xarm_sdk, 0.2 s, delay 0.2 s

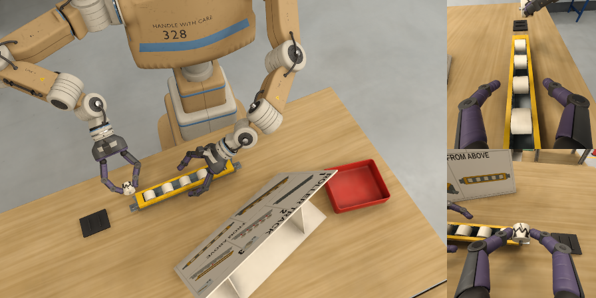R 498 -308 107, 78 13 -62, 17 -99 0, 26, tips 0 -22 146, 0 20 146. L 500 -146 45, 11 -81 -58, -99 -13 0, 75, tips 0 46 146, 0 -45 146. Base. Camera 943 -119 1024, -46 10 -88, 27 96 -4
right.set_servo_cartesian([498.5, -307.8, 107.1, -179.9, -52.0, 9.6])
right.set_gripper_position(172)
right.move_thumb(0.0, -21.7, 145.6)
right.move_index(0.0, 20.4, 146.0)
left.set_servo_cartesian([500.4, -145.5, 45.4, -179.7, -54.4, -82.7])
left.set_gripper_position(503)
left.move_thumb(0.0, 45.8, 145.7)
left.move_index(0.0, -45.5, 146.3)
base.move(0.0, 0.0, 0.0)

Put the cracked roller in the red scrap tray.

right.set_servo_cartesian([498.6, -307.7, 107.3, -179.9, -51.9, 9.7])
right.set_gripper_position(72)
right.move_thumb(0.0, -8.5, 140.9)
right.move_index(0.0, 2.3, 139.6)
left.set_servo_cartesian([496.5, -113.2, 91.7, -179.8, -54.6, -82.7])
left.set_gripper_position(513)
left.move_thumb(0.0, 47.2, 145.5)
left.move_index(0.0, -46.6, 146.7)
